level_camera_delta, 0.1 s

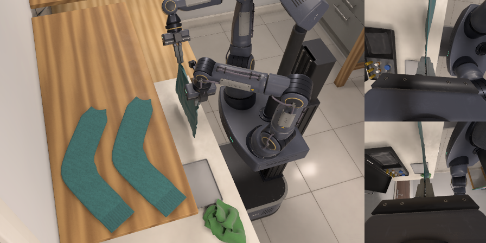R 28 1162 1129, 21 73 -65, 95 0 31, 2. L 96 1172 913, -5 99 15, 95 0 31, 2. Base. Camera 1466, 3 82 57, 100 -3 0

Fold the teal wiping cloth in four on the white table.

R502503500497501499498 L503493498495500498498 B500500500
